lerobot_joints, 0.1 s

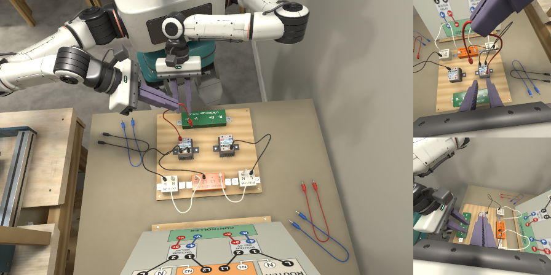R joints 107 65 -76 120 -57 68 -14, 397 -111 315, 21 68 -71, 96 -29 0, 2. L joints 107 3 -85 121 -100 91 -79, 342 -75 183, 46 -15 -88, -30 -95 1, 25. Torso joints 305. Base. Camera 780 -145 930, -38 13 -91, 36 93 -2
{"right_j1.pos": 107.4, "right_j2.pos": 65.3, "right_j3.pos": -75.5, "right_j4.pos": 119.7, "right_j5.pos": -57.2, "right_j6.pos": 68.0, "right_j7.pos": -13.7, "right_grip.pos": 1, "left_j1.pos": 107.4, "left_j2.pos": 3.1, "left_j3.pos": -85.2, "left_j4.pos": 120.5, "left_j5.pos": -100.4, "left_j6.pos": 91.1, "left_j7.pos": -79.0, "left_grip.pos": 19, "t1.pos": 305.4, "forward.pos": 0.0, "left.pos": 0.0, "turn_left.pos": 0.0}

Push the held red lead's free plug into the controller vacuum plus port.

{"right_j1.pos": 107.5, "right_j2.pos": 65.1, "right_j3.pos": -75.4, "right_j4.pos": 119.6, "right_j5.pos": -57.2, "right_j6.pos": 68.0, "right_j7.pos": -13.5, "right_grip.pos": 0, "left_j1.pos": 110.7, "left_j2.pos": 6.4, "left_j3.pos": -81.3, "left_j4.pos": 123.8, "left_j5.pos": -97.3, "left_j6.pos": 93.7, "left_j7.pos": -78.8, "left_grip.pos": 47, "t1.pos": 305.4, "forward.pos": 0.0, "left.pos": 0.1, "turn_left.pos": 0.0}
